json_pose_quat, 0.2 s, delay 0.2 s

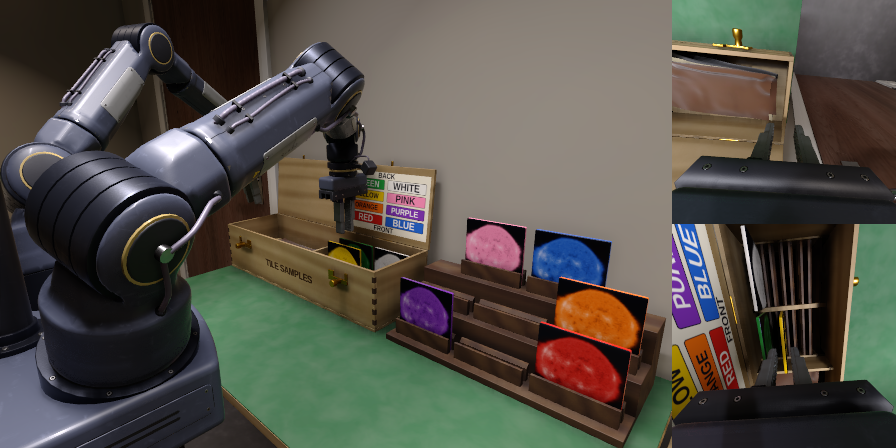R 598 49 163, 0 0 -100, -100 0 0, 18. L 585 414 187, 21 0 -98, 0 100 0, 28. Base. Camera -38 -610 412, 66 71 -25, 73 -68 -3
{"right": {"position": [0.598, 0.049, 0.163], "rotation": [0.001, 0.707, -0.707, 0.001], "gripper": 0.018}, "left": {"position": [0.585, 0.414, 0.187], "rotation": [0.104, -0.001, 0.995, 0.002], "gripper": 0.028}, "base": [0.000, 0.000, 0.000]}

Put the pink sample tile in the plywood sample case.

{"right": {"position": [0.595, -0.031, 0.200], "rotation": [0.002, 0.707, -0.707, 0.000], "gripper": 0.026}}
